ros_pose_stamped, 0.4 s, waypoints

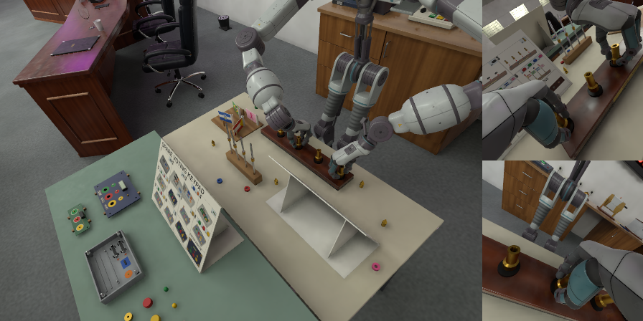R 481 114 61, 1 1 -100, -99 13 0, 21, tips 21 35 153, 34 76 155, 9 77 155. L 477 363 59, 0 -1 -100, -93 36 0, 21, tips 21 -36 153, 34 -76 155, 9 -77 156. Base. Camera 1160 815 1017, -31 -61 -73, -80 58 -14
right_pose: {position: {x: 0.4809, y: 0.1136, z: 0.0606}, orientation: {x: -0.658, y: 0.753, z: 0.001, w: 0.004}}
right_gripper: {position: 0.0205}
right_thumb: {thumb_x: 0.0215, thumb_y: 0.0355, thumb_z: 0.1533}
right_index: {index_x: 0.0341, index_y: 0.0761, index_z: 0.1553}
right_middle: {middle_x: 0.0088, middle_y: 0.0767, middle_z: 0.1549}
left_pose: {position: {x: 0.4772, y: 0.3635, z: 0.0594}, orientation: {x: 0.564, y: -0.826, z: 0.004, w: 0.005}}
left_gripper: {position: 0.0207}
left_thumb: {thumb_x: 0.0207, thumb_y: -0.0356, thumb_z: 0.1534}
left_index: {index_x: 0.0343, index_y: -0.0761, index_z: 0.1553}
left_middle: {middle_x: 0.0086, middle_y: -0.0772, middle_z: 0.1556}
base: {forward: 0.0000, left: 0.0000, turn_left: 0.000}

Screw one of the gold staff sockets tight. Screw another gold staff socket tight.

right_pose: {position: {x: 0.4819, y: 0.1129, z: 0.0606}, orientation: {x: -0.759, y: 0.651, z: -0.001, w: -0.001}}
right_gripper: {position: 0.0041}
right_thumb: {thumb_x: 0.0223, thumb_y: 0.0465, thumb_z: 0.1504}
right_index: {index_x: 0.0327, index_y: 0.0704, index_z: 0.1528}
right_middle: {middle_x: 0.0088, middle_y: 0.0714, middle_z: 0.1518}
left_pose: {position: {x: 0.4774, y: 0.3642, z: 0.0591}, orientation: {x: 0.674, y: -0.739, z: 0.005, w: 0.001}}
left_gripper: {position: 0.0041}
left_thumb: {thumb_x: 0.0228, thumb_y: -0.0466, thumb_z: 0.1502}
left_index: {index_x: 0.0328, index_y: -0.0678, index_z: 0.1527}
left_middle: {middle_x: 0.0086, middle_y: -0.0714, middle_z: 0.1524}
